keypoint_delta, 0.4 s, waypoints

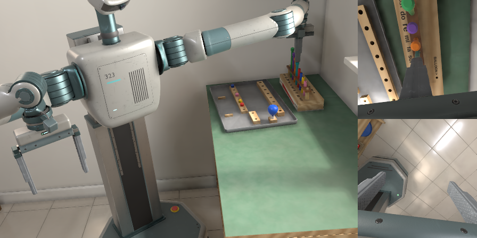R -385 547 749, 0 100 0, -85 0 -53, 128. L 522 639 1680, 0 100 1, 100 0 -1, 0. Base. Camera 833, -6 48 88, 99 12 0

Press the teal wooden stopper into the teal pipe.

R502499501500500500500499500 L501498502500500499500500499 B500500500
